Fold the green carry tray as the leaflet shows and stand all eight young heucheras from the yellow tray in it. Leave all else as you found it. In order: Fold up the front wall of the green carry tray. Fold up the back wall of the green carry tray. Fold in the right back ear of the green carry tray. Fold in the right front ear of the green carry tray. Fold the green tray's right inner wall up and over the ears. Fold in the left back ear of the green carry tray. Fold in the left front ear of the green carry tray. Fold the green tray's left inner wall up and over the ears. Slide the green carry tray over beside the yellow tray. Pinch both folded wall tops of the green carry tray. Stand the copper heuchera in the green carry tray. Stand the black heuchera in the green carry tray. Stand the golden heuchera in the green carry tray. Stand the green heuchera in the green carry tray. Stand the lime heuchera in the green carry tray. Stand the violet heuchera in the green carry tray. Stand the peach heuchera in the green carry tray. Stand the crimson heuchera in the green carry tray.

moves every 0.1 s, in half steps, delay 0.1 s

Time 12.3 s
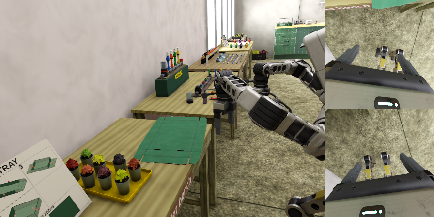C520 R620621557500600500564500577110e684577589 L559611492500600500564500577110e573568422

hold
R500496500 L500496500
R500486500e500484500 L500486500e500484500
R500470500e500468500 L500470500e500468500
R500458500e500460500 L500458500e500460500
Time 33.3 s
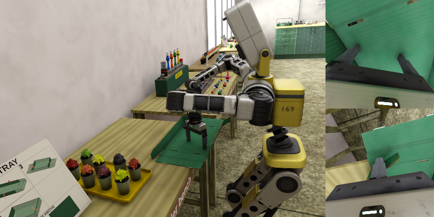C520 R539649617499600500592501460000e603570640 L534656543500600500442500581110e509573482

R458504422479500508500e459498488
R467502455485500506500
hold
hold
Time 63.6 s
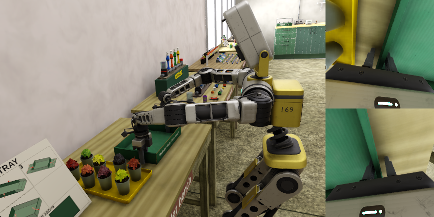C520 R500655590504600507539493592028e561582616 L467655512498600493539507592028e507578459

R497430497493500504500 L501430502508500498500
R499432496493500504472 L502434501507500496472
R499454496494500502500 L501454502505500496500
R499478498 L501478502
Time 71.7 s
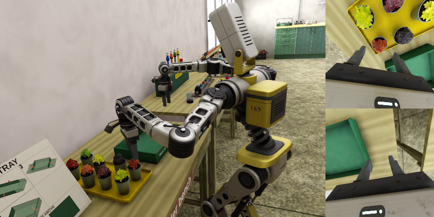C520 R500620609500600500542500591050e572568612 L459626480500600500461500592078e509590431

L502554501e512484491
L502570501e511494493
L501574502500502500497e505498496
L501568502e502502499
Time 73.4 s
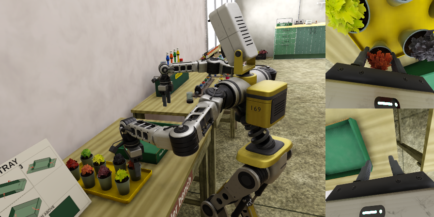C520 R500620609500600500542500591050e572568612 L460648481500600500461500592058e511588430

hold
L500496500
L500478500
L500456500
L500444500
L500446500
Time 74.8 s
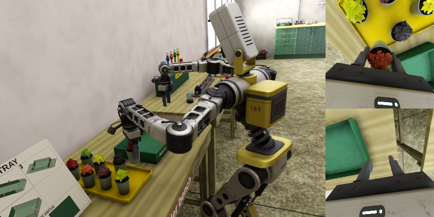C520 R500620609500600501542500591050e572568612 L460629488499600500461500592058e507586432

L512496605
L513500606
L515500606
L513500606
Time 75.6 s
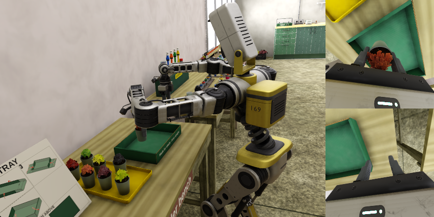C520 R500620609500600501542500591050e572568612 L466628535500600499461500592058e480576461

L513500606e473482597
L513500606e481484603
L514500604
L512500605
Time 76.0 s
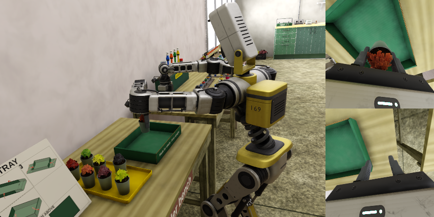C520 R500620609500600501542500591050e572568612 L469628558500600499461501592058e474571484

L513502606
L512508603
L510532582
L507558556
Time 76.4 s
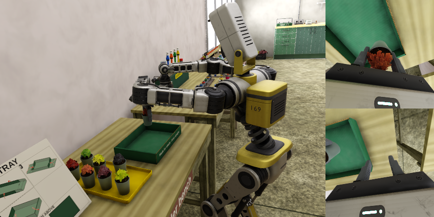C520 R500620609500600501542499591050e572568612 L472629581500600499461501592058e474570507

R495496491498498501500 L504576530
L505582509e506528529
L506570498
L497540497493498506516
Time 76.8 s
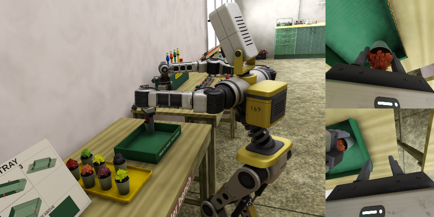C520 R500620609500600500542500591050e572568612 L472646587501600501461499592058e476578516

L498518499
hold
hold
hold
hold
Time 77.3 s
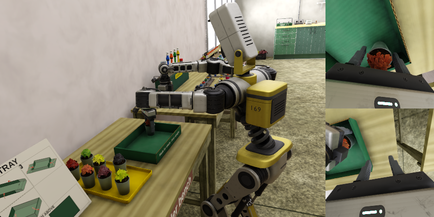C520 R500620609500600500542500591050e572568612 L472648587500600500460500592074e476579517

hold
hold
L501500498
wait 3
L498464501500500500503
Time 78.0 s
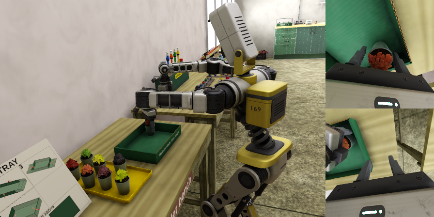C520 R500620609500600500542500591050e572568612 L472648587500600500460500592074e476579516

L498426499
L499406496
L496408487e499458482
L489424461e493462452
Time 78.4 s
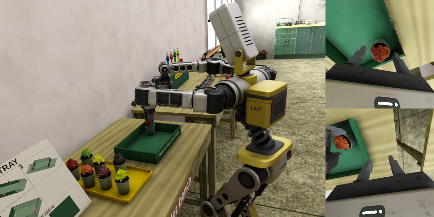C520 R500619609499600500542500591050e572568612 L472636586499600499460501592077e476574515

L482440434e487476421
L477460415e486490398
L469494401e490508397
L469504401e498510401
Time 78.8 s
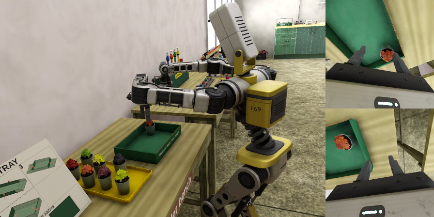C520 R500620609499600499542501591050e573568612 L467625572499600499460500592077e474568500

L469504403
L469502403
L469502403
R500500500 L469504403
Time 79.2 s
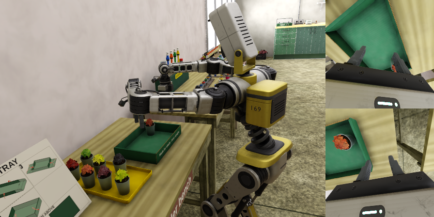C520 R500620609500600500542500591050e572568612 L461625550500600500460500592077e475571479

L469504403
L469502403
L469502401
L469502401
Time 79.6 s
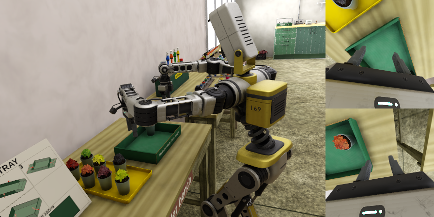C520 R500620609500600500542500591050e572568612 L453626525500600500461500592077e483576457

L469502403
L469502403
L470502405
L473502418
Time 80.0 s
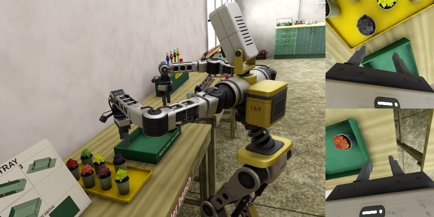C520 R500620609500600500542500591050e572568612 L447626506500600500461500592077e489579448

L481502437
L489500466e510510491
L495500491500500500500
hold
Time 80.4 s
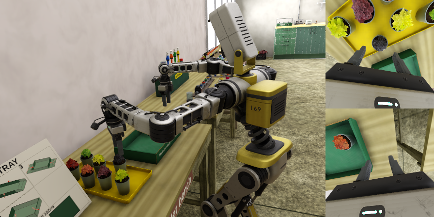C520 R500620609500600500542500591050e572568612 L443626492500600500461500592077e494582442

hold
hold
hold
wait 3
L500528500
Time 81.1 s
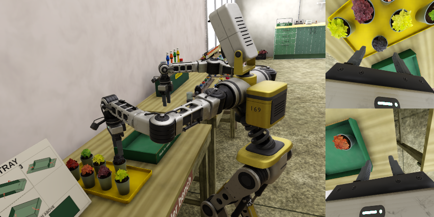C520 R500620609500600500542500591050e572569612 L442626492500600500461500592077e494582442

L500556500
L500568500
L500570500500500500497
L498566501
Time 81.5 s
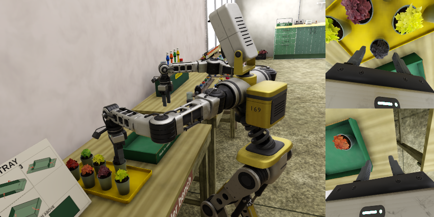C520 R500620609500600500542500591050e572569612 L442640492500600500461500592074e494582442

L498554501500500500497
L500530500
L500510500
hold
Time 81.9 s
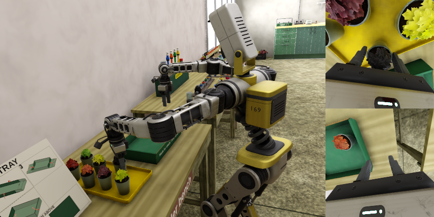C520 R500620609500600500542500591050e572569612 L442648492500600499461501592071e493582443

L500500500500500500497
hold
L500498500500500500497
hold
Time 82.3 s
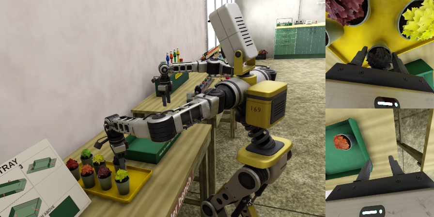C520 R500620609500600500542500591050e572569612 L442648492500600499461501592065e493582443

L500500500500500500497
hold
L500500500500500500497
L500500500
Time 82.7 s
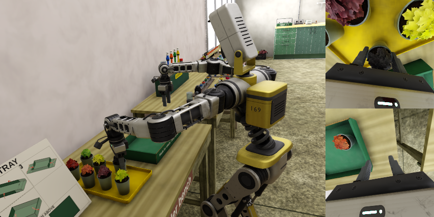C520 R500620609500600500542500591050e572569612 L442648492500600499461501592059e493582443

L500500500500500500497
hold
L500496500
L500476500
L500454500
L500444500
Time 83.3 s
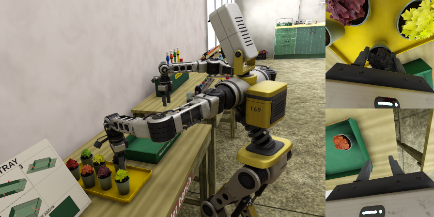C520 R500620609500600500542500591050e572569612 L442646492500600499461501592058e493582442

L500446500
L500468500
L500490500
hold
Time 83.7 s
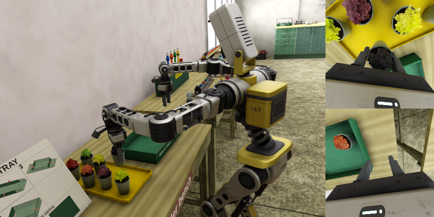C520 R500620609500600500542500591050e572569612 L442636492500600500461500592058e494582442

hold
L511472516
L522450535
L537460558
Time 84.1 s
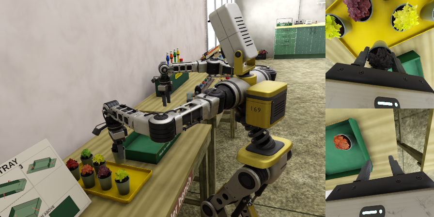C520 R500620609500600500542500591050e572569612 L444631494500600500461500592058e494581442

L550484575500500500500
L556496584
L557500586
L556500584
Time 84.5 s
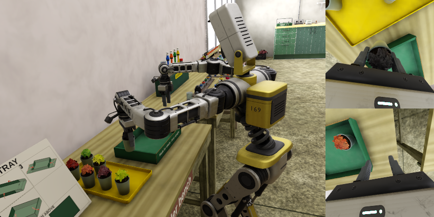C520 R500620609500600500542500591050e572569612 L455628511500600499461501592058e489580447

L556500584
L557500586
L557500586e468486563
L554500585e469480569
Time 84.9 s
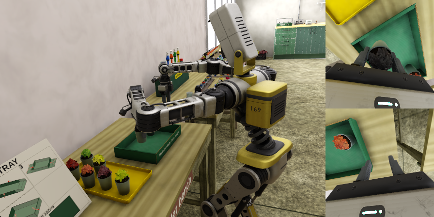C520 R500620609500600500542500591050e572569612 L467628530500600499461501592058e482578458

L554498585e471488574
L556498584e475488582
L556500584
L554500585
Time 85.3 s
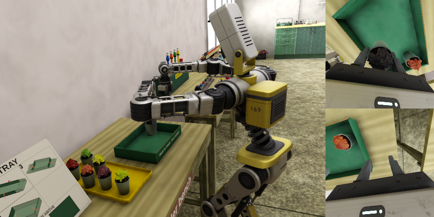C520 R500620609500600500542500591050e572569612 L480628549500600499461501592058e475575475

L554500585
L554504585
L553512579
L542536561
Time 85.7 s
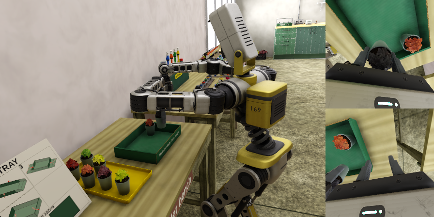C520 R500620609500600500542500591050e572569612 L492629568500600499461501592058e473573496

L525562539e503520543
L511572518e504524522
L504570505e500528506
L498554501e501524502
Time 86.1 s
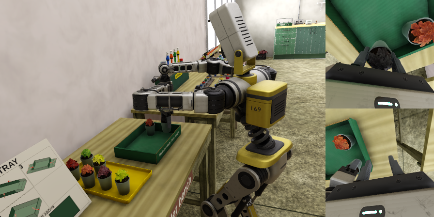C520 R500620609500600500542500591050e572569612 L497644576500600499461501592058e474579508

L500534500502500501516
L501518498
L500504500500500500500
hold
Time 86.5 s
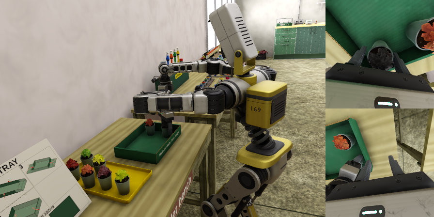C520 R500620609500600500542500591050e572568612 L497649576500600500461500592074e474581508

hold
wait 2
L500462500
L499426498
L496408495
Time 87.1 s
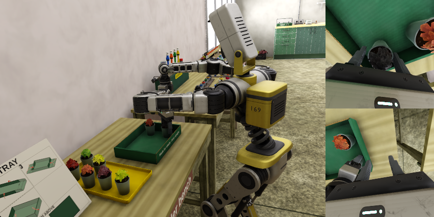C520 R500620609500600500542500591050e572569612 L497643576500600500461500592074e474578508

L489408489
L466430466
L444462441e494484427
L432486427
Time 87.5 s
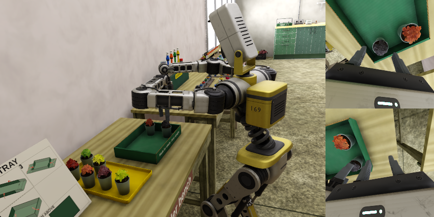C520 R500620609500600500542500591050e572569612 L493627572500600500461500592074e473573502

L427498425
L427502425
L427502425
L427504425
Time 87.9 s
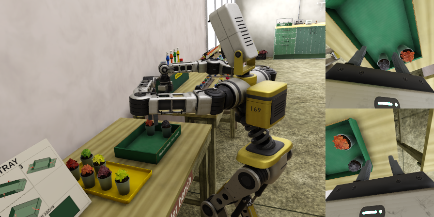C520 R500620609500600500542500591050e572569612 L478625555500600500461500592074e474574483

L427504425
L428502426
L428500426
L429502424
